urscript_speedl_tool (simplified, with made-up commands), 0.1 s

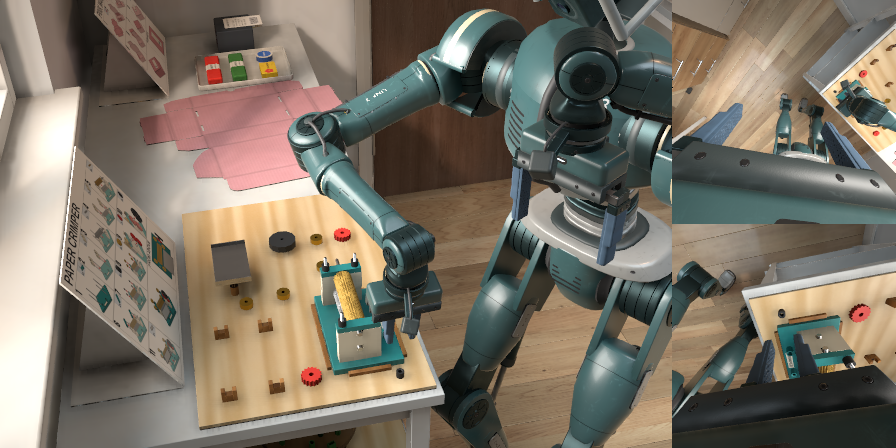R 67 959 1020, -5 98 19, -97 0 -25, 28. L 239 587 789, 0 100 0, -66 0 75, 110. Base. Camera 1065, -2 58 81, 100 4 0

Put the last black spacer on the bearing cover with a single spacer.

right: speedl(in_tool([0.025, 0.003, 0.092, -0.07, -0.05, -0.50]), a=5)
right: rq_move(190)
left: speedl(in_tool([0.000, 0.000, 0.000, 0.00, 0.00, 0.00]), a=5)
left: rq_move(0)
set_base([0.000, 0.000, 0.00])
